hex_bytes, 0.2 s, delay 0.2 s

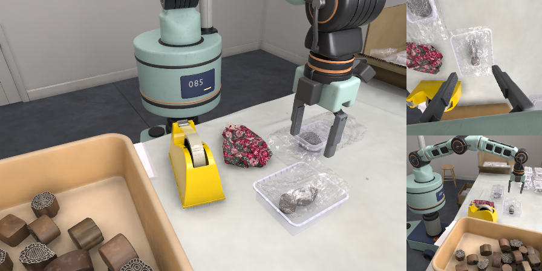R 188 310 432, 0 100 0, 52 0 -86, 68. Camera 473, -1 57 82, 100 1 0

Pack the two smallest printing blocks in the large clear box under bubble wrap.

7EB7E87FE800800808279
